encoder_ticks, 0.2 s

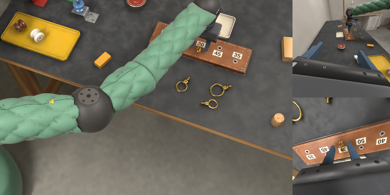R joints 88 27 -98 49 -85 81 167, 1053 -310 47, 0 0 -100, -57 82 0, 40. L joints 30 9 9 111 66 -85 129, 828 211 233, 54 -80 -24, -83 -48 -29, 110. Torso joints 613. Camera 454 -925 1301, 24 39 -89, 84 -54 -1
3045,2356,931,2602,1075,2971,3944,40,2392,2148,2145,3312,2797,1075,3515,110,613

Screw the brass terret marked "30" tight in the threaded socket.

3044,2359,936,2608,1069,2969,3752,40,2392,2148,2145,3311,2797,1075,3515,110,613
